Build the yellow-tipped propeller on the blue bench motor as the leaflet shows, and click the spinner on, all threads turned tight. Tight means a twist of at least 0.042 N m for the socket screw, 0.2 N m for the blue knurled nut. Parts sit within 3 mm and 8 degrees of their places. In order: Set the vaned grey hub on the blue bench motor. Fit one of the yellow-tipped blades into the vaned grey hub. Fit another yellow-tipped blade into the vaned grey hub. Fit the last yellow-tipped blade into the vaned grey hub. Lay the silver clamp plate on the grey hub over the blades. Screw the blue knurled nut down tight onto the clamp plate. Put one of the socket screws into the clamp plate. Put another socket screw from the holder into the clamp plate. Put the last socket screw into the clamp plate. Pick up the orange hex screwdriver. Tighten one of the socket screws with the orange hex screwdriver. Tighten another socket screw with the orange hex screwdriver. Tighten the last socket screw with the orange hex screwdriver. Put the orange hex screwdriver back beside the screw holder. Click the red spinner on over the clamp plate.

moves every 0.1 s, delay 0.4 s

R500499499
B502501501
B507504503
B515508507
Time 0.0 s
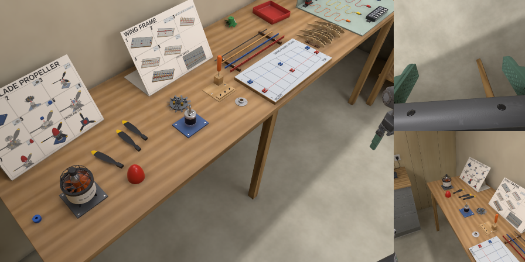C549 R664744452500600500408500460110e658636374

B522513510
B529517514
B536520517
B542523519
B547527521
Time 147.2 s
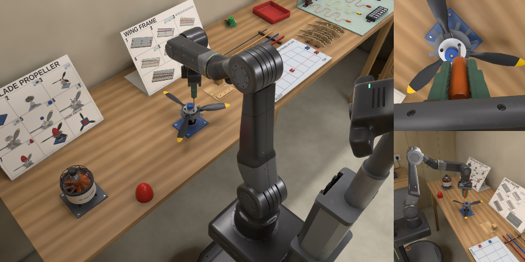C549 R491725495499600500495500400020e529634417

R501502499500561500500
R500502500500561499500
R500502500500561500500
R501502500500561500500
R501502499500562500500
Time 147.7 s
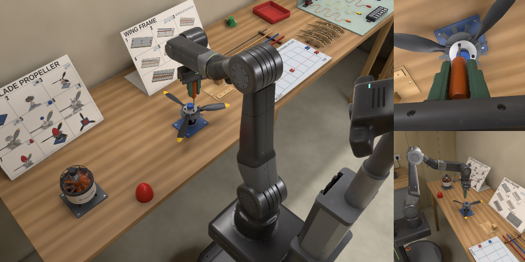C549 R491725495500600500408500461020e529634417

R500502499500562500500
R500502499500561500500
R500502500500561500500
R501502500500561500500
R501502500500561500500
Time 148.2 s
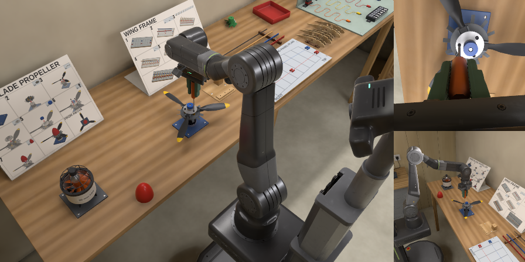C549 R491725495500600500425500566020e529634417

R501502500500561500500
R500501500500557499500
R500498500500537499500
R501495499501510500500
R501495499501478500500
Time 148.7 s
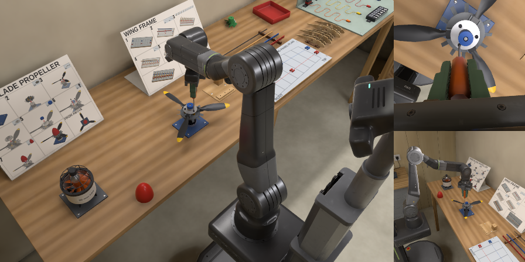C549 R491725495500600500525500597020e529634417

R501497499500454500500
R500500499500443500500
R500500499500440500500
R500499499500440500500
R500499499500440500500
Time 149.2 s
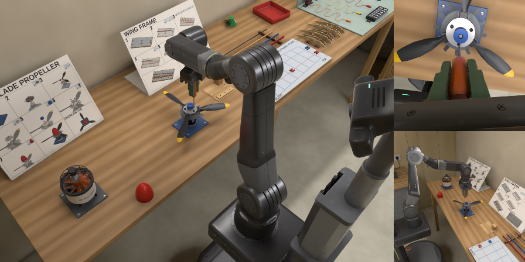C549 R491724495500600500543499590020e529634416

R501500499500440500500
R501500499500440500500
R501499499500440500500
R500499499500440500500
R500499499500440499500
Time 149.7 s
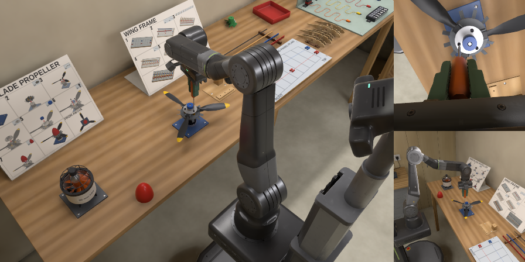C549 R491724495500600500439500579020e529634416

R501500499500440499500
R501500499500440500500
R501499500500440500500
R501499500500440500500
R500500499500440500500
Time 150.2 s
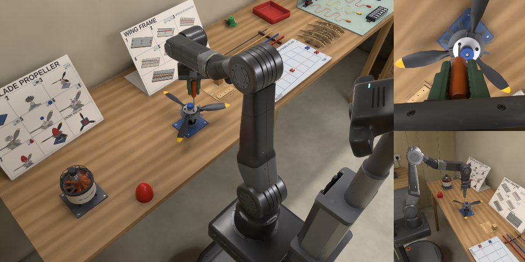C549 R491724495500600500402500480020e529634416

R500500499500440500500
R500499499500439500500
R501499500500439500500
R501499500500440500500
R500499500500440500500
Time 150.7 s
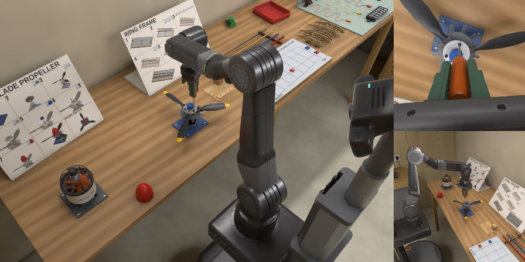C549 R491724495500600500464500407020e529634417

R500499499500440500500
R500500499500440500500
R500500499500444500500
R500503499500465500500
R500505499500487501500
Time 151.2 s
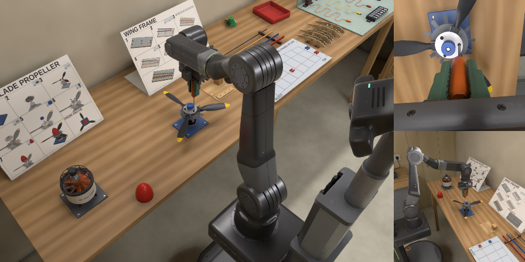C549 R491724495500600500576500435020e529634417

R501504499
hold
hold
R500502500500500499500
hold
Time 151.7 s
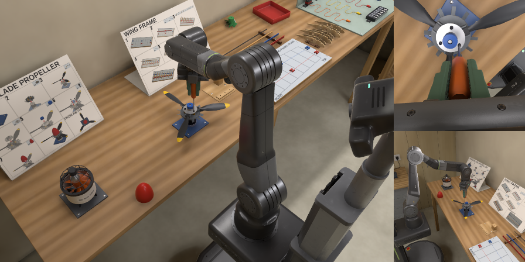C549 R491725495500600500600500494020e529634417

hold
R501502499501525500500
R501502499501550500500
R501502500500560500500
R501502500500561500500
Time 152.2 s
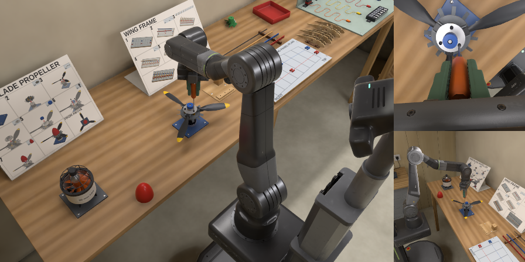C549 R491725495500600500600500494020e529634417

R501502500500561500500
R501502499500561500500
R501502499500562499500
R501502499500562499500
R501502500500561500500
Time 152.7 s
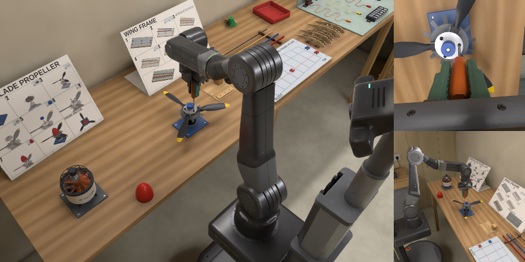C549 R491725495500600500557500418020e529634417

R501502500500561500500
R500502500500561500500
R500502499500561499500
R500502500500562500500
R501502500500562500500
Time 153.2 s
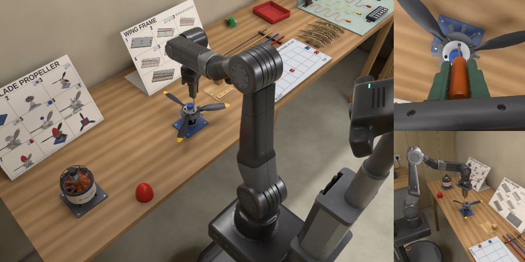C549 R491725495499600500452500412020e529634417

R501502500500561500500
R500502499500561500500
R500502499500561500500
R500502500500561500500
R501502500500562500500
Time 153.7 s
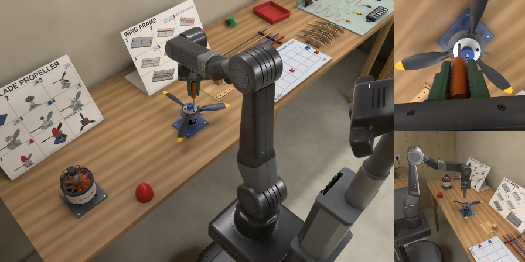C549 R491725495500600500400500504020e529634417

R501502500500562500500
R501502500500561500500
R500502500500561500500
R500502500500561499500
R500501500500557499500
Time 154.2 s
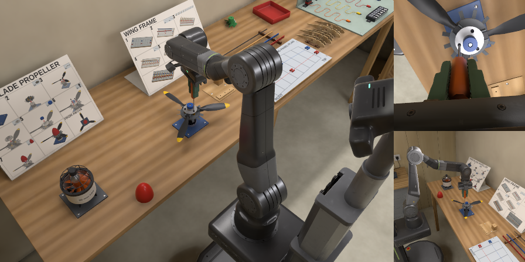C549 R491725495500600500460500592020e529634417

R501498500500537500500
R501495499501511500500
R501495499501479500500
R500497499500453500500
R500499499500442500500
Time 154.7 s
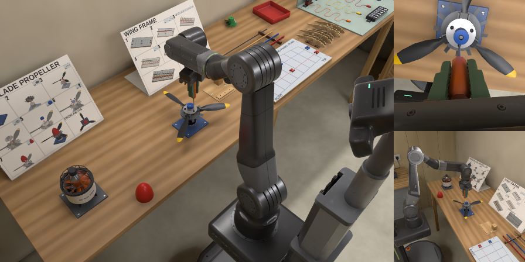C549 R491725495500600500559500581020e528634417

R500500499500440500500
R501500499500440500500
R501500499500440500500
R501499499500440500500
R500499499500440500500
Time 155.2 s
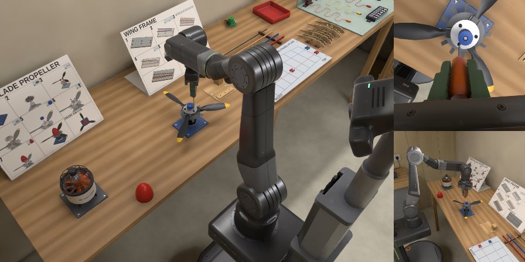C549 R491724495500600500500500600020e529634417

R500499499500440500500
R501500499500440500500
R501500499500440500500
R501499499500440500500
R500499499500440499500
